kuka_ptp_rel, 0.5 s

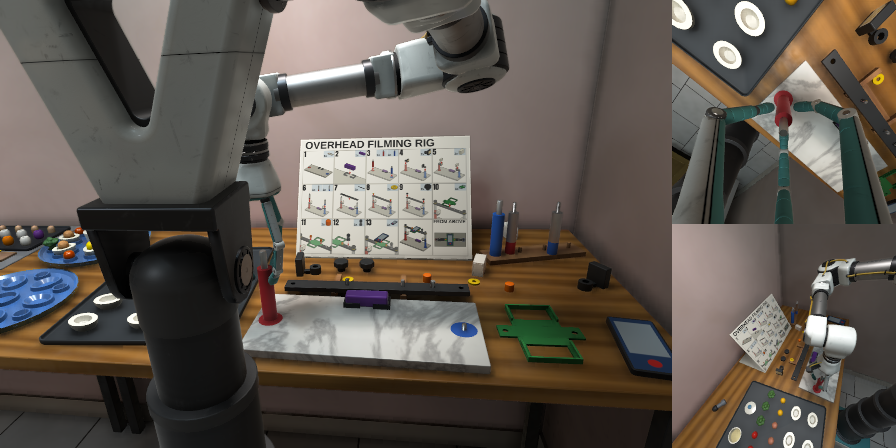R joints 74 24 -100 120 -112 84 -6, 282 10 910, 1 0 -100, 27 -96 1, 34, tips 0 -23 200, 21 11 200, -20 12 199. Torso joints 472. Base. Camera -368 -224 1253, 92 15 -35, 14 -99 -5

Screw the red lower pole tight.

PTP_REL {A1 6.81, A2 -1.93, A3 -6.82, A4 -0.13, A5 3.13, A6 -6.61, A7 -54.11}
GRIP(34.8)
